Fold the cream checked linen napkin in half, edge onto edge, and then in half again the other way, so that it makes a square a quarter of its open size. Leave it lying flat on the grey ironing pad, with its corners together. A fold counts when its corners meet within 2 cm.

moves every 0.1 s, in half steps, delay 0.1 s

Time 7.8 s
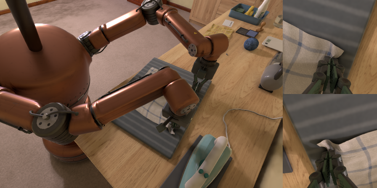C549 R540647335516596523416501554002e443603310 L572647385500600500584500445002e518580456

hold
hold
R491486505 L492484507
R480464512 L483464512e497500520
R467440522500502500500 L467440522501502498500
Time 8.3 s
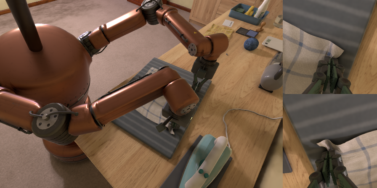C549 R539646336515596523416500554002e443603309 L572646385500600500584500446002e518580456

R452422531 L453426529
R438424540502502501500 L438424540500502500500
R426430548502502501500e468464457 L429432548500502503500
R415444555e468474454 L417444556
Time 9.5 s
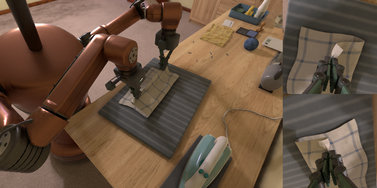C549 R497631364516596522419500558002e429597288 L530632413501600500582499442002e507591494

R450566534 L451564533500502503500
R467556522 L465554521
R478544515 L476542514502502501500e487516520
R489526507 L487524507e491504511
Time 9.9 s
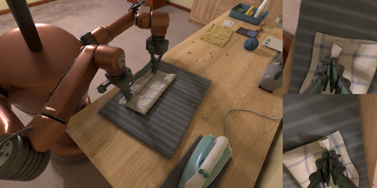C549 R488642370516596522419500559002e427602285 L522643418500600500581500441002e503600503

R495510503502500501500 L495510503
hold
L500500500
hold
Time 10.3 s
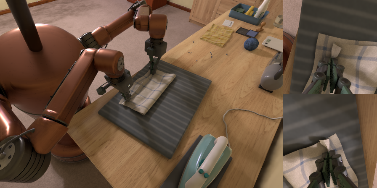C549 R487644371515596523419499559002e427604285 L521645419500600500581500441002e502600504

hold
hold
L500500500
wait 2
R496500502500500500527 L497500500500500500527
R495498503 L495498503
R491494505 L489494507
R488488506 L488490508
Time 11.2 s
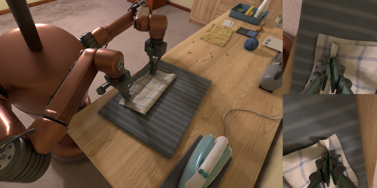C549 R487645371515596523419499559002e427604285 L520645419500600500581500441009e502600504

R485472503 L489482507
R483454496499502502500 L493474505500498500500
R472434483498508503500 L502468504500484500500
R461422466497516508500 L506466505500466500500
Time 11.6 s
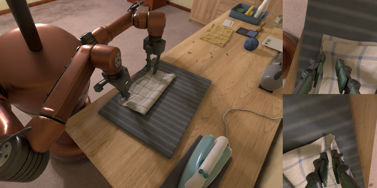C549 R485640371515596523419499559014e427602285 L519642421500600500581500441029e501601505

R446418446497524510500 L515468504500448500500
R436420433496530512500 L517472504500438500500
R427424421494532513500e430438459 L523478503500432500500
R422428412494534513500 L527482504500432500500
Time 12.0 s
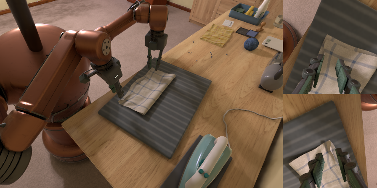C549 R476626363513597519428496569029e420592281 L521637421500600500594500466029e502600504

R417432405494534513500 L532486502500432500500
R415438401493534512500e394436459 L533490501500432500500
R415444401493534512500e388434464 L533494501500432500500
R416446403493534512500e390444471 L533496503501432498500
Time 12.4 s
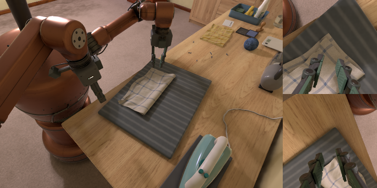C549 R462614346510599513445494583029e403582272 L527634422500600500600500509029e503599503

R421456406493534512500e402462475 L532500502501432498500e502494494
R429464413493534512500e400458487 L531502499500430500500e502492494
R437468424491534511500e413460494 L526502500500430500500
R445474438490536510500e432468499 L520502503500430500500
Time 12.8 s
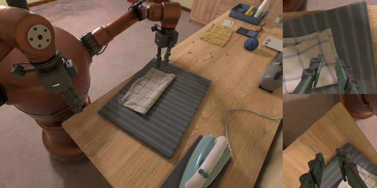C549 R447605329505600508465494593029e383573267 L533634422499600500586500551029e503597501

R461486453490536510500e459478503 L517508501501432498500
R475496467491532508500e473476509 L513508500501436498500
R487498484493522505500e484478510 L504504501500456500500
L500500500
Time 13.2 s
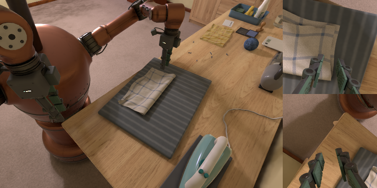C549 R439602320501600502486498599029e373568267 L536635422499600501557500582029e503596501

hold
hold
hold
hold
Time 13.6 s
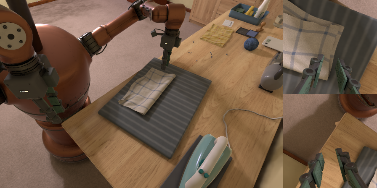C549 R439602319500600500491500600029e371566268 L536635422499600500549500587029e503596501

hold
L499520502
L496540502501498498500
L495554503
L496552502
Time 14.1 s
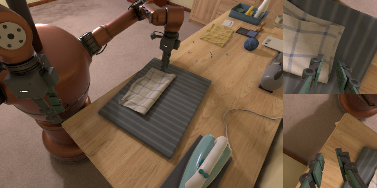C549 R439602319500600500491500600029e372566268 L536640422500600501548500587029e503597501

L499540502
L499530502
L499516502
hold
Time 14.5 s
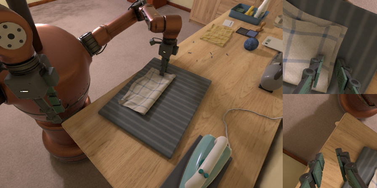C549 R439602319500600500491500600029e372566268 L536647422500600501548500588029e502598503

hold
L497508495500500500471
L493508489
L491508485
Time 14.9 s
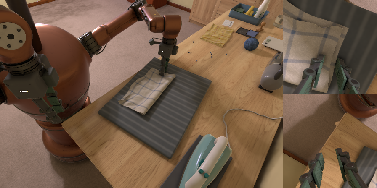C549 R438602319500600500491500600029e372566268 L535647422500600500548500588024e502598503

L491506485
L493506489
hold
hold
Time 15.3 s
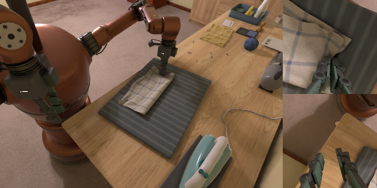C549 R439602319500600500491500600029e372566268 L534647420500600500548500588002e503597502

hold
hold
L493486492
L488466483503502500500
L483450476
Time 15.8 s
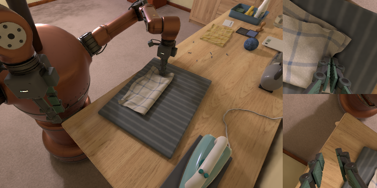C549 R439602319500600500491500600029e372566268 L534646419500600500548500588002e503597502

L482450475504504498500
L487466482
hold
L498496499
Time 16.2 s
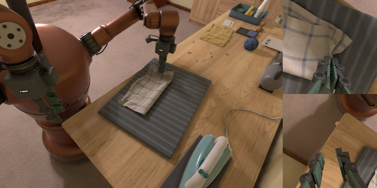C549 R439602319500600500491500600029e372566268 L531638415501600502550497587002e505594497

hold
hold
hold
L492484488
L483468473501502498500
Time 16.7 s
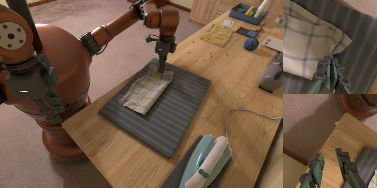C549 R439602319500600500491500600029e372566268 L531638415501600502550498587002e505593497

L469450455502504497500
L462444442505506497500
L452444429
L446450416504504498500
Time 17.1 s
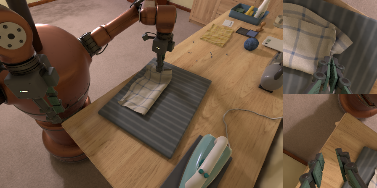C549 R439602319500600500491500600029e372566268 L526631408503600504552496586002e508588490

L440462409504506498500e517442411
L438474405505506497500
L436492403504506498500
L436506403502506497500
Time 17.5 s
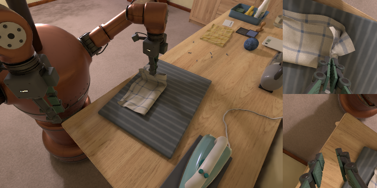C549 R439602319500600500491500600029e372566268 L516623392505600507554491584002e511577474

L437524406502506497500
L439538410504506498500e502470404
L445554418504506498500e504482406
L452564426504506498500e504492411
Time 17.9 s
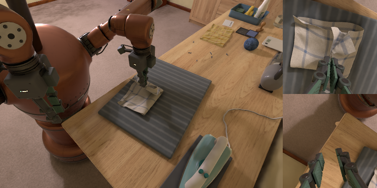C549 R439602319500600500491500600029e372566268 L504626374507599510557487581002e511568456

L462568439502504497500
R499498502 L469566452501504498500
L479556468501504498500
L487544482
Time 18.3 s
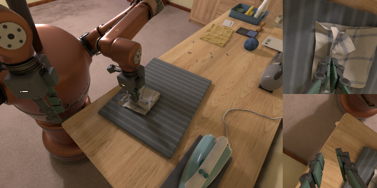C549 R439602319500600500491500600029e372566268 L497638362509599513559484579002e511567440

L493524492
hold
hold
hold
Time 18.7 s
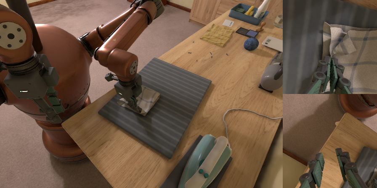C549 R439602319500600500491500600029e372566268 L495644360510599514560483578002e511567437

L500500500
L500500500500500500540
L498498499500500500540
L495496496500500500540
